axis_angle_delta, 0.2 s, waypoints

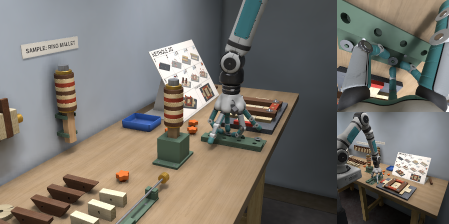R 483 28 854, 0 0 -100, 86 -50 0, 34, tips 0 -25 133, 112 -36 129, 15 20 133, -15 20 133, -110 -35 132. Base. Camera 182 1109 1309, 42 -85 -32, -90 -44 -1

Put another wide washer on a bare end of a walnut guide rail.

position: 0.0 -0.1 -0.1; gripper: 3.4; thumb: 0.0 0.1 0.0; index: 0.0 0.0 0.0; middle: -0.1 -0.1 0.0; ring: 0.1 -0.1 0.0; little: -0.3 -0.1 -0.4
base: 0.0 0.0 0.0
